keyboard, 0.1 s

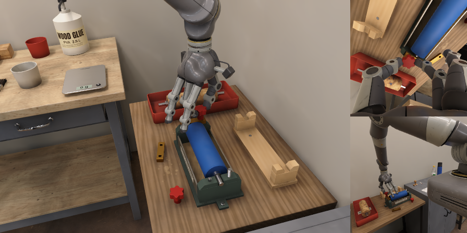R 44 440 652, 0 100 -1, -74 -1 -67, 28, tips 0 -27 175, 30 95 176, 0 24 178, -30 95 177. Base. Camera 564, -4 58 81, 100 7 0

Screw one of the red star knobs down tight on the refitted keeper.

> f1 s1 q2 z3 thumb 0 -2 0 middle 0 2 0
